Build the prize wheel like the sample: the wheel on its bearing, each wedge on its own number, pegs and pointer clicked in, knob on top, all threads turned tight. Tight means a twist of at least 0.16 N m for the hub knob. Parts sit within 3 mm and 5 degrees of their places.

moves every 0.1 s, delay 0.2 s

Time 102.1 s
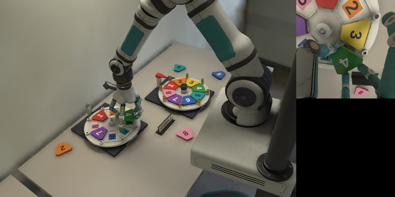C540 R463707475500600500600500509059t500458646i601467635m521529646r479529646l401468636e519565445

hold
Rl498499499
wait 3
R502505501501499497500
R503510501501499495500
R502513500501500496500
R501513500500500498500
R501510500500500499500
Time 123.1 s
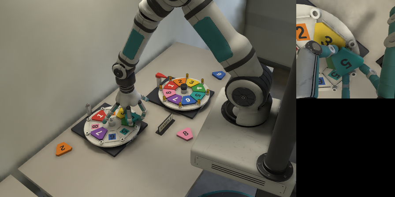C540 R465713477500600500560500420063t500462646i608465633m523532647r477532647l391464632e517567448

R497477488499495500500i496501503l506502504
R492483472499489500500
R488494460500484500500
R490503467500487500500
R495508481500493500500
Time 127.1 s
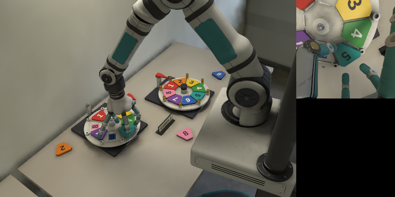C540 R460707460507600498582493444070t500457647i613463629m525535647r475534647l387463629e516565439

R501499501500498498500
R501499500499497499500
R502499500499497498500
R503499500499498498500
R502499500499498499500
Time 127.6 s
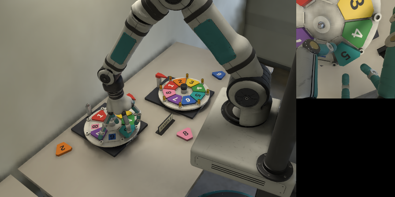C540 R461707460511599497585489448071t500456647i613463629m525535647r475535647l387463629e515566439

R502499500500498499500
R502499500500498498500
R502499500499497498500
R501499501499497498500
R501501501
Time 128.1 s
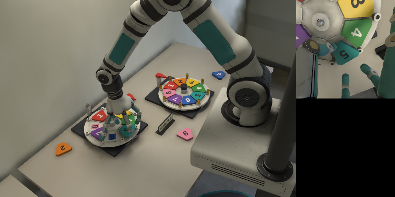C540 R461707460514599496587486452071t500456647i613463629m525535647r475535647l387463629e514567439

R502504500
R502507500
R501509500
R501510500
R501510501
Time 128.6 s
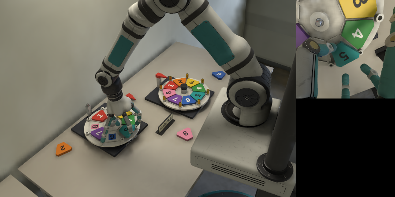C540 R461710460515599496587485453071t500456647i613463629m525535647r475535647l387463629e511569440

R501508501
R501505500
R501502500
hold
hold
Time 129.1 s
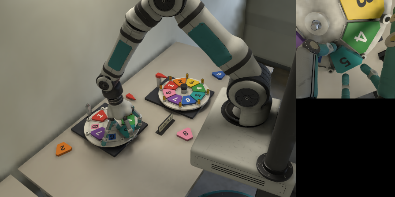C540 R461714460515599496587485453071t500456647i613463629m525535647r475535647l387463629e509571441

R501500501502500502500t500501500m499498500r501498500
R501501500503500503500t500505500m497496500r503496500
R501500500t500505500m497495500r504495500
Rt500505500m497495500r504495500
Rt500501500m499498500r501499500
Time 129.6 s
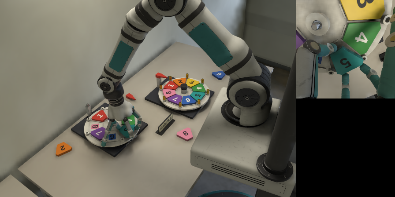C540 R461715460513599499587488453064t500460647i613463629m523532647r477532647l387463629e510570440

Rt500504499i499501501m498497499r502497499l501500501
Rt500507498i495502505m497496498r503495498l506502505
Ri494502505
Rt500507498i494502505m497495498r503495498l506502505
Ri494502505l506502505
Ri494502505l506502505
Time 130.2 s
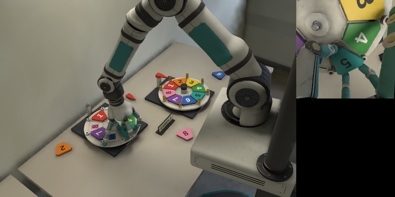C540 R461715460513599499587488453061t500461647i607465634m522531647r478531647l393465634e510570440

Ri494502505l506502504
Rl506502504
Ri499500501l506502504
Rl506502504
R501497500499503501500
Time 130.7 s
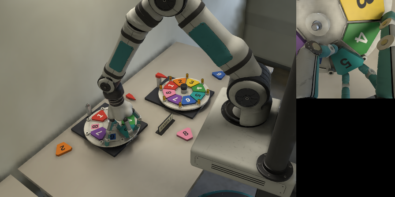C540 R461715460513599499587488453061t500461647i601467639m522531647r478531647l401468640e510570440

R500496500499506502500
R499497501499510503500
R497498501498512504500
R497499502499509504500
R498501503500506503500
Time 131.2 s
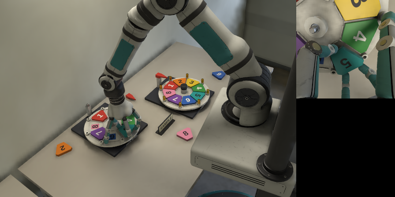C540 R460714460508600495580491441061t500461647i601467639m522531647r478531647l406469643e511569441

R500501502500503502500
Rm498495499r502494499
hold
hold
R500499501501500502500
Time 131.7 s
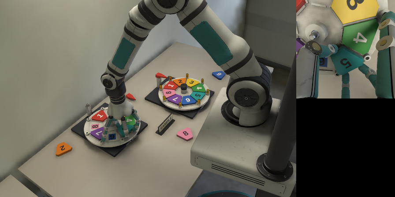C540 R459715460505600495577493437061t500461647i601467639m522531647r478530647l406469643e511569442

R499500501501501503500
R498500502501500503500
R499500502501500503500
R500501501502500504500
R502501500502500504500
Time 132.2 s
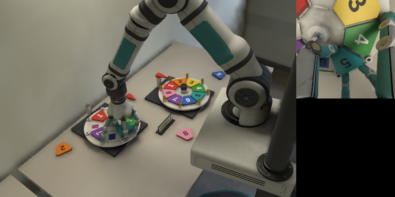C540 R458715461501600497577497436061t500461647i601467639m522531647r478530647l406469643e512569442

R502500500501500503500
hold
hold
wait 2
Rt500504499m499497499r501497499
Rt500501500m500500501r500500501
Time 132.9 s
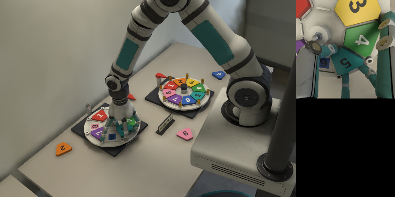C540 R458715461497600499577502436061t500461647i601467639m522531647r478531647l406469643e513568441

R501500500500501500500t500499500m500501500r500501500
Rm501501500r499501500
Rt500499500
Rt500499500m501501500r499501500
Rt500495500m504505500r497503500l499500499
R501498501i506498495m504506500r497504500l490497494
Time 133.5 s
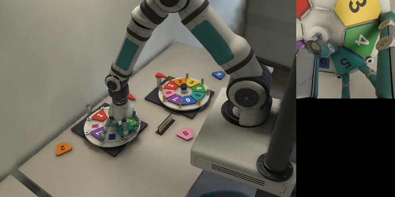C540 R458715461497600499577501436064t500459647i601467639m523532647r477532648l406469643e513568441

R501493501501500499500t500498500i505498496m503504500r498503499l487496491
R501487500501499497500i510497492m501501500l488496491
R502485501l492497493
R505484504l491497492
R516481514500502500500i504499496
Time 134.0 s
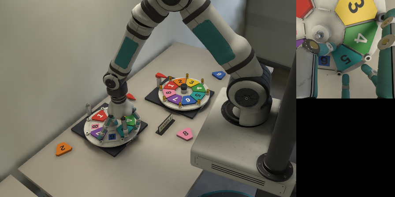C540 R458711461500600500577500437073t500455647i608465634m526536647r474536647l395466636e515566440

R528478526500504500500i503499497
R539482535500509500500
R544488540500514500500i504499496
R546494542500518500500
R546497542500521500500
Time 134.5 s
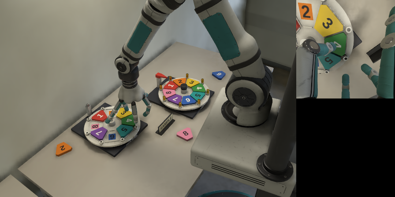C540 R474702475499600500568500427073t500455647i610464632m526536647r474536647l388464630e528559443

R546499542500524499500
R546499543501525499500i502499498
R547500543501526499500
R547500543501526499500i503498497
R546500543500525499500i503499497
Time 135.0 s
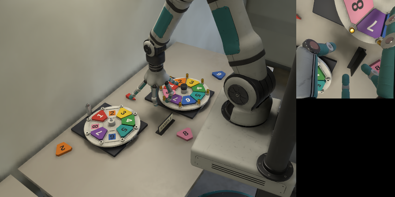C540 R500701498499600500529500404073t500455647i610464631m526536647r474536647l388464630e540557451

R546500542500525500500i502499498
R546500542501526500500
R546499542501526499500
R546499543500525499500
R546500543500525499500
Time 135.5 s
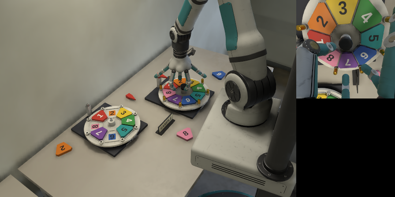C540 R526701520499600500481499402073t500455647i613463629m526536647r474536647l388464630e550559461

R546500543501526499500
R546500543501526499500
R546500542500525499500
R545501541500525499500
R545505541501523499500
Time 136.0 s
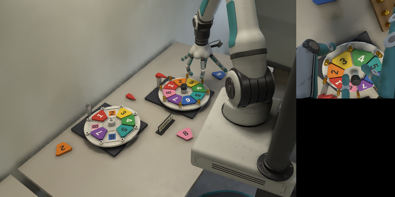C540 R552701543499600499437499422073t500455647i613463629m526536647r474536647l388464630e560565473

R544510540501520499500
R539518536501514500500
R532524530501509500500
R520524517
R508519506501501499500
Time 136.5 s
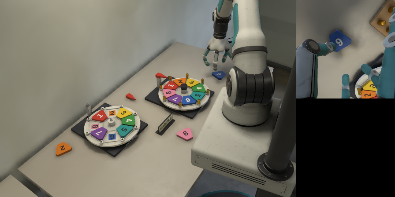C540 R576709563499600499415499447073t500455647i613463629m526536647r474536647l388464630e570579488

R501510501
hold
hold
hold
hold
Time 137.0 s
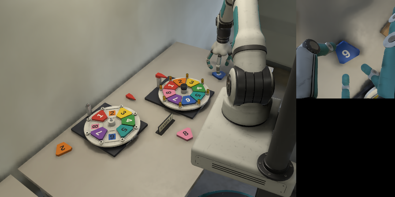C540 R578715565500600500415500448073t500455647i613463629m526536647r474536647l388464630e571583491

hold
R499498498
hold
R499499498
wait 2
R500504499
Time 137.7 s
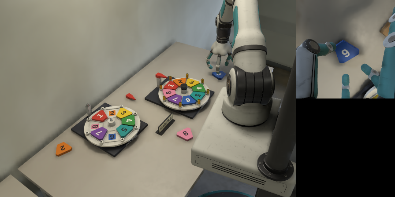C540 R577715565500600500415500448073t500455647i613463629m526536647r474536647l388464630e571582491

R500510499
R500518499500501500500
R500523499
R500520499
R500512499
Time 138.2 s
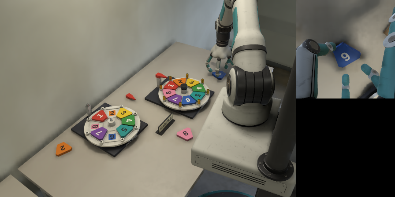C540 R577722565500600500414500449073t500455647i613463629m526536647r474536647l388464630e571587494

R500505499
hold
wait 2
Rt500505500m498497500r502497500l499500499
Rt500506500m497496500r503496500
R500499499500501500500t500506500m497496500r503496500
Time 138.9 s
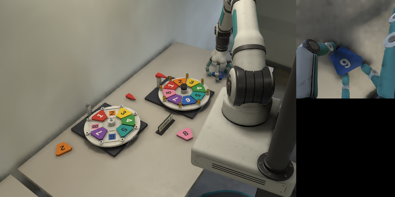C540 R577726565500600500414500449073t500456647i613463629m526536647r474536647l388464630e571589495

Rt500506500m497496500r503496500
Rt500501499m497496500r500499500
Rt500504498m499498499r501498499
Rt500507497i497501502m497496498r503496498l501500500
Rt500508498i494502505l504501503
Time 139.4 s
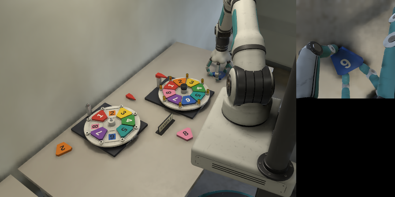C540 R577726565500600500414500449063t500461647i613463629m523532647r476533647l389464631e571589495

Ri494502505r503496499l505502504
Ri494502505l504501503
Ri494502505m498495499r502495499
R500498499i494502505l499500500
R500495499i494502504
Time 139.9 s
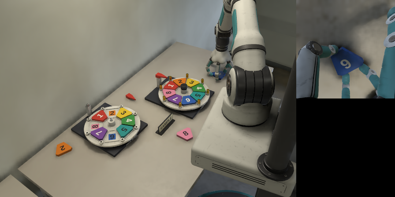C540 R577726565500600500414500449062t500462647i606465635m523533646r477533646l399467639e571589495

R500490499500499500500i494502504
R499480498l500500499
R497470496i496502502l502500501
R490459489500499500500i497501502l504501502
R481452481500498500500i497501502l506502503
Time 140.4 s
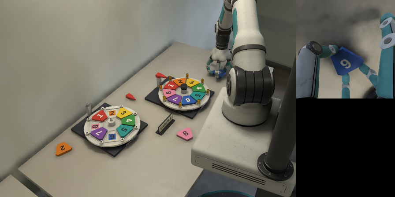C540 R577720565500600500414500449062t500462647i598468641m523532647r477532646l399467639e571584492

R470457472500496500500
R462468465500493500500l505502503
R457480461500490500500
R455489459499488500500
R454496458499487501500
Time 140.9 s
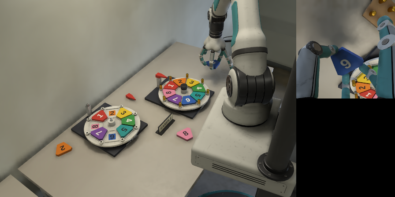C540 R561699551500600501419501441062t500462647i594469643m523532647r477532646l406469642e562566475

R454499457499487501500
R455500457499487500500
R454501457500486500500
R454501458500486501500
R455500458499487501500
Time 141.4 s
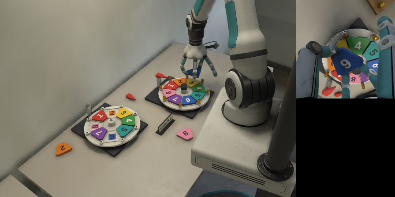C540 R535698529501600500436501423062t500462647i594469643m523532647r477532646l407470643e552559462

R455500458499487501500
R454500458500486501500
R454501458500486501500
R454500458499486500500
R454500458499486500500
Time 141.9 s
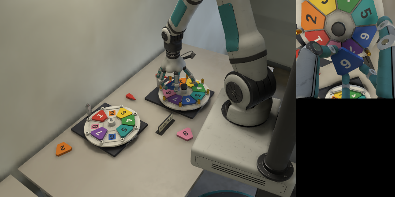C540 R509699506500600501458501409062t500462647i594469643m523532647r477532646l407470643e543557452

R454500459500487501500
R454500459500487501500
R454500459499486501500
R454501458499486501500
R454501459499486501500
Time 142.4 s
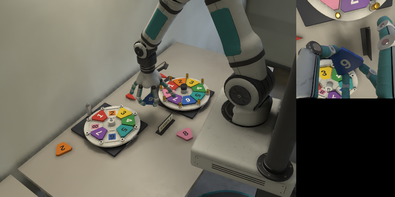C540 R482699484501600501483501401062t500462647i594469643m523532647r477532646l407470643e532558444

R454502459499488501500
R454504459499490501500
R457509461499493501500
R462513466499496501500
R474514477500498501500
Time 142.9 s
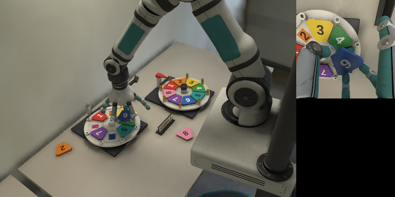C540 R456701462500600501506501400062t500462647i594469643m522532647r478532646l407470643e518563437

R487513489m498494498r502497499
R496508497
hold
hold
hold
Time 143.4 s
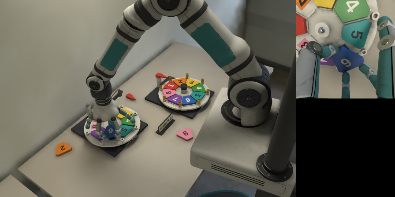C540 R446707453500600501509501400060t500463647i594469643m523532646r479531646l407470643e511568435

hold
hold
R502499502
Rm499493498
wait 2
R500504501496501500500
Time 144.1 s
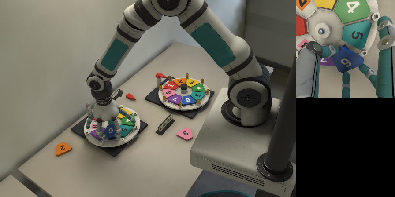C540 R446707453500600501509501400060t500463647i594469643m523532646r479531646l407470643e511568435

R500509502493501499500
R500510502493501499500
R499509501495501500500
R500506501497501501500
R501504501
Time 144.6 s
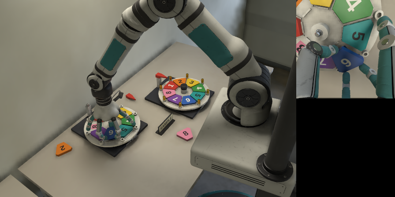C540 R445711454501600492507492401060t500463647i594469643m523532646r480531646l407470643e508572439

R502502500
hold
hold
hold
Rt500503499m499497499r500499499
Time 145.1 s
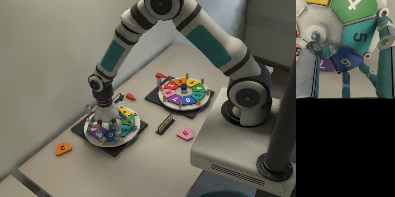C540 R445713454500600490507490401060t500463647i594469643m523532646r480531646l407470643e507572440

Rt500499500m500499500r500499500
R501499501500501500500m500501500r500501500
Rm501501500r499501500
Rt500499500m501501500r499502500
Rm501501500
Rt500497500i505498497r498502501l494498497
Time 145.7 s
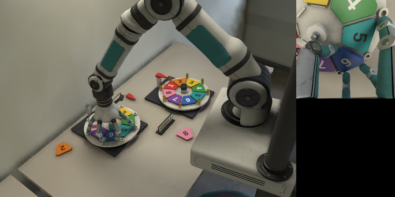C540 R445713454500600490506490401063t500461647i594469643m524533647r479532646l407470643e507572440

Ri511496492r497502501l488496492
R501499500i512496492l487496491
R501499498504498500500i511497492l488496491
R501500496509496500500i509497493l491497493
R501500497511497501500l494498495
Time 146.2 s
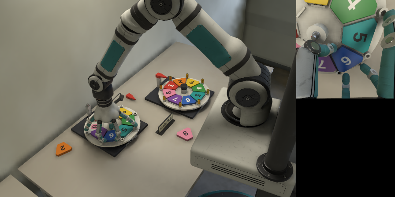C540 R445713453500600493507493401067t500458647i607465635m525534647r476534647l394466635e507572439

R501501499510499501500i504499496
R501501502506499501500l498499498
R501501504
R501500505
R501499504499500500500
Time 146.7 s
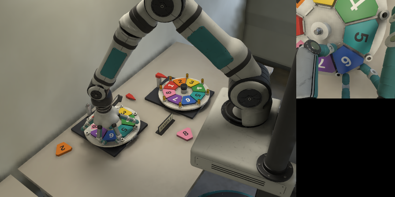C540 R445714454499600506510506401068t500458647i612464630m525534647r476534647l388464630e506571435

R501498501496501500500
R501498499494501499500
R501499499496500499500
hold
hold
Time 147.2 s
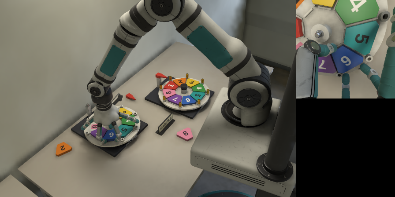C540 R445714454500600500510500400068t500458647i613464629m525534647r476534647l388463630e506572437

hold
R502499502
R503500503
R502501503
R501501503
R501501502
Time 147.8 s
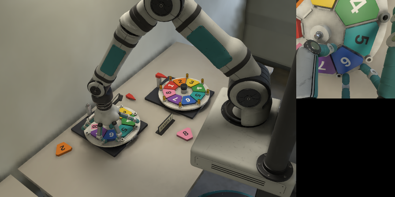C540 R445715455500600500510500400068t500458647i613464629m525534647r476534647l388463630e506572437

hold
R501498498
R501497497
R502497498
hold
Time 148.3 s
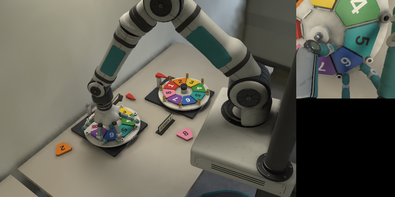C540 R445715454500600500510500400068t500458647i613464629m525534647r476534647l388463630e506572437

hold
hold
R501494500
R501488500
R501481500
R501476500
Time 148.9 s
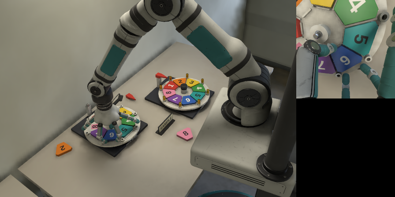C540 R445713454500600500510500400068t500458647i613464629m525534647r476534647l388463630e508571436

R501478500
R502485501
R501493501
hold
R501499500
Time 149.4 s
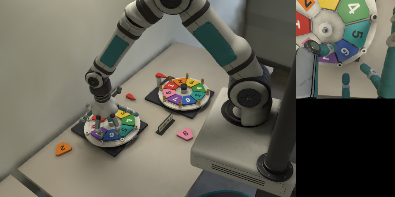C540 R445703454500600500510500400068t500458647i613464629m525534647r476534647l388463630e513566435

hold
Rr499500500
Rt500493502i496501503m504506502r495506502l503501503
Rt500477504i488504510m513518504r486518504l512504509
Rt500466502i479507514m522530502r478530502l521507514
Rt500462498i477507514m523532498r477532498l523508514
